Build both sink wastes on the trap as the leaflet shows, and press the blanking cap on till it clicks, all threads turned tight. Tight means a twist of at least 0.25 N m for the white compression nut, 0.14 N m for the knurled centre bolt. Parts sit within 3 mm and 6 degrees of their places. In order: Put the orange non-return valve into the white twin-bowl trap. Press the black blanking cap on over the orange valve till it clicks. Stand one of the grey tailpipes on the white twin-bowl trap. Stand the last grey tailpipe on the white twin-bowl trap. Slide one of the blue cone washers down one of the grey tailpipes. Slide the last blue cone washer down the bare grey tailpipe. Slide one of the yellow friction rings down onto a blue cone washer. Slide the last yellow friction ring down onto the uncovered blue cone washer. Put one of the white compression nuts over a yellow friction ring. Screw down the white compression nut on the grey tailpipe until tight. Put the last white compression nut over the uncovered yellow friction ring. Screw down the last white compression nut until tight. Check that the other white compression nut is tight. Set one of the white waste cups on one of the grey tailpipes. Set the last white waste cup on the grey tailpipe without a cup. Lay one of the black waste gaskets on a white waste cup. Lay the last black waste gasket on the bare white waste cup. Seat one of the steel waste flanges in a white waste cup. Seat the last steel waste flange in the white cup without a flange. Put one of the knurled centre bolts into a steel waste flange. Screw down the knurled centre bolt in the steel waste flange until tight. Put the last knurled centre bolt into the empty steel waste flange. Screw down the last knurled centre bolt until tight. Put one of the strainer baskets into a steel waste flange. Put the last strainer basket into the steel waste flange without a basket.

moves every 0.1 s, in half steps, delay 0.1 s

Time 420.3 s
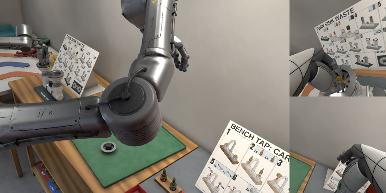C531 R520586444500600500589500545104t509490633i525612635m507613635r489613631e496566350 L361661612499600499467499405011t516464635i525438635m507437636r489456565e282606533

L498498499499590497500t501485495r500499497e504456509
L497498501498590499500t501485495
L497498501500590500500t501485495r500499498
L498498499501594498500t501485495
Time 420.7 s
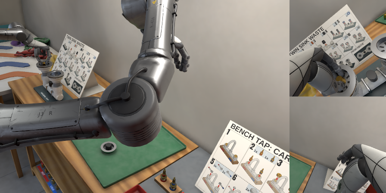C531 R520587444500600500589500545104t509490633i525612635m507613635r489613631e496566350 L361661612499600499416499446011t516464634i526438635m507437636r489455562e282597535

L498498499499598497500t501485495r500498499
L500496500498600499500t501485495
L500496500497600501500t501486496
L500496500499594502500t501486496m499508496
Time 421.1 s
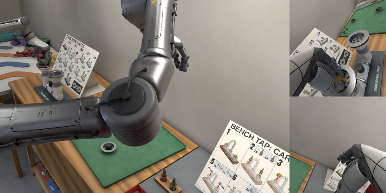C531 R520586444500600500589500545104t509490633i525612635m507613635r489613631e496566350 L361661612500600500401500512010t516464634i526438635m507437636r489453560e294604542

L501496498499584502500t501486496
L501496498499554502500t501486496
Lt501486496
Lt501486496
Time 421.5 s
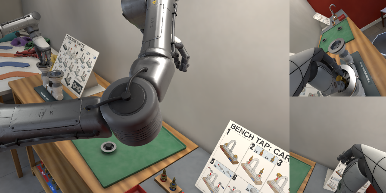C531 R520587444500600500589500545104t509490633i525612635m507613635r489613631e496566350 L361661612500600500423501564010t516463634i526437635m506437635r489453560e313606551

L499496497500500500500t500487496i498508498
Lt500487496
Lt500487496
Lt500489497i499506498m500506498
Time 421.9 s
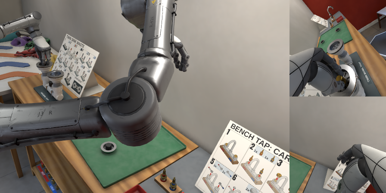C531 R520586444500600500589500545104t509490633i525612635m507613635r489613631e496566350 L361661612500600499424501565010t516463634i526437636m506437635r489453560e314606551

L501494498t500496499i499502499m500502499
L501494498500498500500t500501500i500499500m500499500
L501492498500494500500
L500492496500488500500t500501500i500499500m500499500
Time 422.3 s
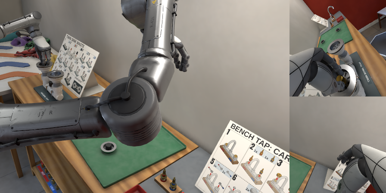C531 R520587444500600500589500545104t509490633i525612635m507613635r489613631e496566350 L361661612500600499424501565013t516465635i526435636m506436636r489453560e314606551

L500494496502466501500m500499500
L498496495500440500500t500502500i499498500m500497500
L497496494500420500500t499505499i499494499m500495500r500501503
L496496495501408498500i499495499r500501505e406476455
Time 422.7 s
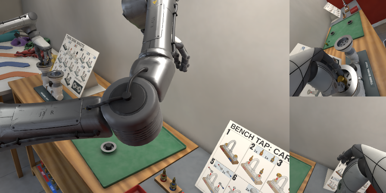C531 R520587444500600500589500545104t509490633i525612635m507613635r489613631e496566350 L361661613499600499408500538017t516467635i526433636m506434635r489453560e306605548

L498496495501402498500t500502500i500497500m501497500r500501506
L498498495501402498500r500501506
L500498496501406498500t500499500i500501500r500502505
L500498496503410499500t500499500r500502504
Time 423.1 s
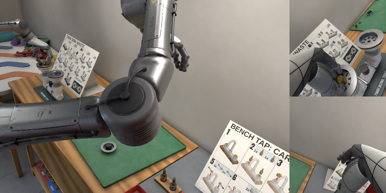C531 R520586444500600500589500545104t509490633i525612635m507613635r489613631e496566350 L360661612499600499405498470024t515470634i526429636m507430635r489455568e287598539

L501498494504412497500e467516473
L501500494502410496500r500501502e480574478
L502500496502406496500
L501500498503402499500
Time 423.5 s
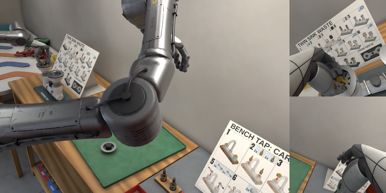C531 R520587444500600500589500545104t509490633i525612635m507613635r489613631e496566350 L361661612500600498442499419023t515469634i525430635m507430635r489457571e280599533

L501498498504400502500
L501498498502400501500
L501498498502406501500t501497500i500503500m500504500
L499500497501418503500t501495500i500505500m500505500
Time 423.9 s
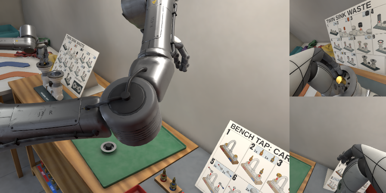C531 R520587444500600500589500545104t509490633i525612635m507613635r489613631e496566350 L361661612501600500509499400023t515469634i525430635m507430635r489457572e286608536

L497498496501438503500m500505500
L497496496501464503500t501496500i500505500m500505500
L496496498501484503500t500501500i500505500m500501500
Li500505500
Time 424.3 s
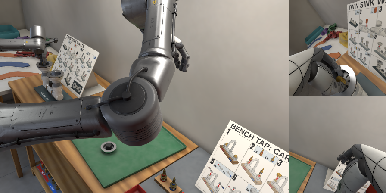C531 R520587444500600500589500545104t509490633i525612635m507613635r489613631e496566350 L361661612501600500545500411014t516466635i525436635m507435636r489457572e295612541

L497498496500504500500i500506500
L500498496500510500500t501492498i500502499m500504498r500500499
L498498495500526500500t501488497i499503498m500506498r500500497
L497496496500546500500t501489498
